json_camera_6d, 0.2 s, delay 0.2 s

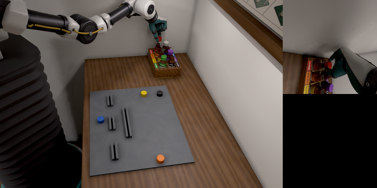R 90 -299 1221, 26 79 56, 36 -62 70, 12, tips 14 29 124, 15 66 125, 7 45 63, -10 43 56, -22 41 51. Base. Camera 735, 3 -74 -67
{"arm": {"position": [0.090, -0.299, 1.221], "rotation": [-0.897, -0.023, 0.441, 0.360, -0.617, 0.700], "gripper": 0.012, "thumb": [0.014, 0.029, 0.124], "index": [0.015, 0.066, 0.125], "middle": [0.007, 0.045, 0.063], "ring": [-0.010, 0.043, 0.056], "little": [-0.022, 0.041, 0.051]}, "base": [0.000, 0.000, 0.000]}

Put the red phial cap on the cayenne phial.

{"arm": {"position": [0.088, -0.289, 1.228], "rotation": [-0.897, -0.023, 0.442, 0.360, -0.618, 0.699], "gripper": 0.000, "thumb": [0.015, 0.042, 0.120], "index": [0.017, 0.051, 0.121], "middle": [0.007, 0.045, 0.063], "ring": [-0.010, 0.043, 0.056], "little": [-0.021, 0.041, 0.051]}, "base": [0.000, 0.000, 0.001]}
